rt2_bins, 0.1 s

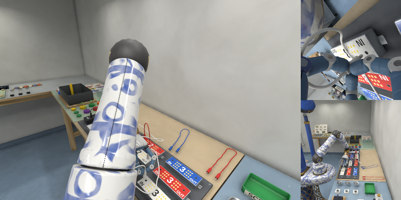R 302 182 70, -16 -69 -70, 90 19 -40, 6, tips 0 -12 133, 6 4 128, -12 8 133. Base. Camera 46 -135 538, 62 69 -37, 75 -66 1

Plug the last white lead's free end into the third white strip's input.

0 128 128 128 128 128 128 255 128 128 128 128 128 128 128 128 128 128 128 128
